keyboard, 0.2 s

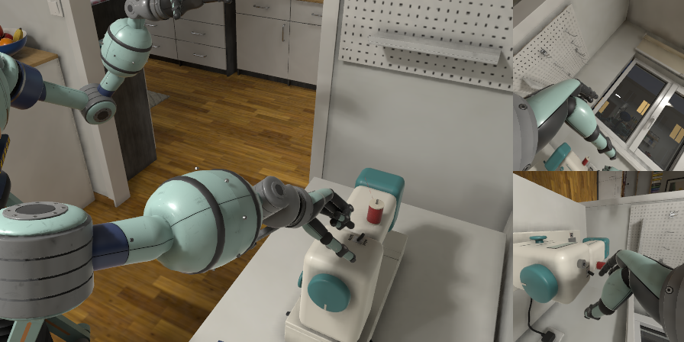R 162 547 582, 75 63 -17, 17 5 98, 49, tips 15 3 125, 15 91 126, 6 44 74, -10 40 66. L -124 250 1010, 42 2 -91, -84 38 -38, 96, tips 15 12 123, 21 -106 124, 4 -106 125, -13 -107 122. Camera 881, 0 57 82, 100 0 0

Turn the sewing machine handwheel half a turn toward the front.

R> a8 r4 s12 k3 q2 l9 z13 thumb 0 -5 0 index 0 7 0
